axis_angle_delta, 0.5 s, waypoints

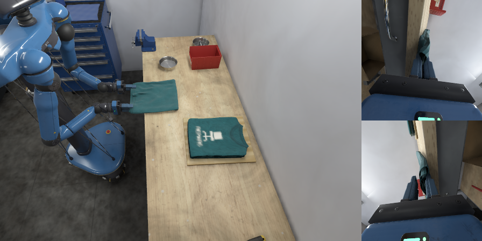R 416 -108 909, 100 -2 -9, -9 0 -100, 23. L 438 91 901, 99 -2 -10, 10 0 100, 8. Base. Camera 597 -1021 1991, 10 57 -81, 99 -14 3

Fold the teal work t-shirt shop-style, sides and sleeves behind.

right position: 0.1 0.1 -0.8; rotation: -0.02 -0.01 -1.00 0.5; gripper: 0.0
left position: 0.0 0.0 0.0; rotation: -0.15 -0.98 0.11 0.1; gripper: 0.4
base: 0.0 0.0 0.0
